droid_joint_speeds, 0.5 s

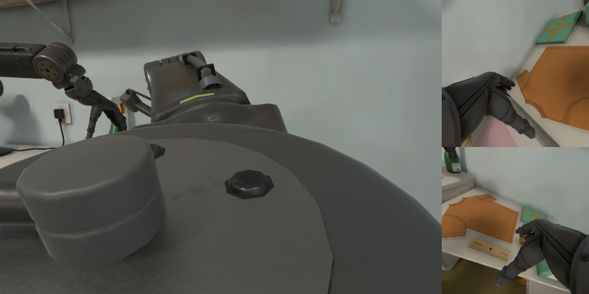R joints 92 70 -78 120 84 -62 49, 489 -198 163, -6 31 -95, 98 19 1, 81, tips 13 -10 103, 18 89 104, 3 90 105, -11 90 102, -24 88 86. L joints 126 43 -112 107 82 -68 66, 548 152 206, 0 0 -100, -100 0 0, 81, tips 13 10 103, 18 -89 104, 3 -90 105, -11 -90 102, -24 -88 86. Torso joints 575. Base. Camera 179 -526 326, 76 61 -22, 62 -78 -2

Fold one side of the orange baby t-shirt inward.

[0.65, -0.33, -0.62, 0.02, -0.08, -0.07, 0.02, 0.00, 0.000, 0.000, 0.000, 0.000, 0.000, 0.000, 0.000, 0.000, 0.000, 0.000, 0.000, 0.000, 0.000, 0.000, 0.000, 0.00, 0.00, 0.00, 0.00, 0.00, 0.00, 0.00, 0.00, 0.000, 0.000, 0.000, 0.000, 0.000, 0.000, 0.000, 0.000, 0.000, 0.000, 0.000, 0.000, 0.000, 0.000, 0.000, 0.001, 0.000, 0.000, 0.000]
